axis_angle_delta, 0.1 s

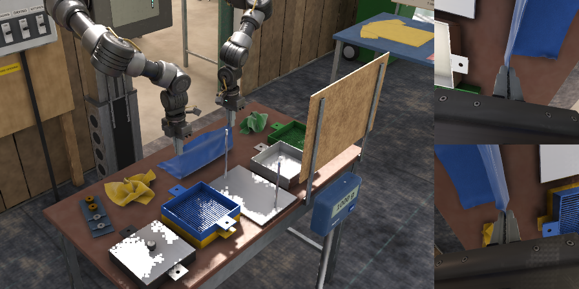R 479 -120 131, 5 0 -100, 100 0 5, 2. L 481 153 131, 6 0 -100, -100 0 -6, 2. Base. Camera 1512 -998 1049, -58 60 -55, 72 70 1

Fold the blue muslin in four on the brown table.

right position: -1.4 -0.2 -0.7; rotation: -0.20 -0.98 0.00 2.5; gripper: 0.0
left position: -1.4 0.0 -0.7; rotation: 0.00 -1.00 0.00 2.5; gripper: 0.0
base: 0.0 0.0 0.0
